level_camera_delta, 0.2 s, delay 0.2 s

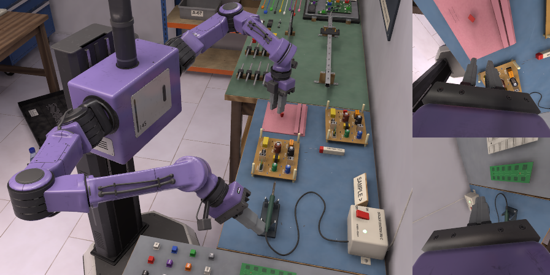R 116 795 706, 75 64 -18, -63 77 15, 0. L 240 850 1300, 0 100 -1, 66 -1 -75, 23. Base. Camera 1748, -1 60 80, 100 1 0

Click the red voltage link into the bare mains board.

R500500500500500500500 L535524575501553500500 B500500500
